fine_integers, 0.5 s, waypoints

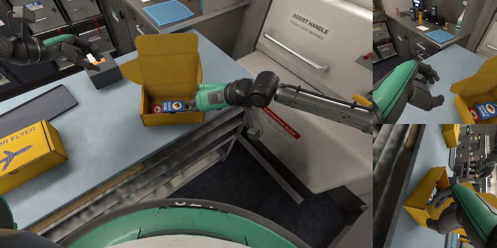R 451 -31 102, 60 7 -79, -18 98 -5, 30, tips 15 25 125, 24 69 125, 6 69 125, -10 40 66, -21 39 59. L 513 309 203, 14 -63 -76, -98 -19 -2, 34, tips 15 -23 125, 24 -71 125, 7 -71 125, -10 -40 66, -21 -39 60. Base. Head 4 56. Camera 82 4 557, 54 4 -84, 7 -100 0
45089,-3070,10177,-2498,24756,105,2950,1473,2490,12480,2352,6936,12508,648,6944,12529,-973,4012,6581,-2127,3925,5948,51278,30851,20302,20035,-16648,7587,3370,1506,-2254,12490,2361,-7120,12542,661,-7128,12498,-990,-4011,6638,-2148,-3934,5973,0,0,0,668,9771

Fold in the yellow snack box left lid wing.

49496,-2280,4262,-2501,24789,107,2959,1480,2460,12486,2321,6944,12555,647,6960,12535,-975,4013,6589,-2102,3927,5956,51265,30863,20230,20048,-16650,7568,3373,1510,-2258,12494,2359,-7090,12540,659,-7147,12504,-1077,-4012,6598,-2111,-3966,5938,-2,8,0,669,9768
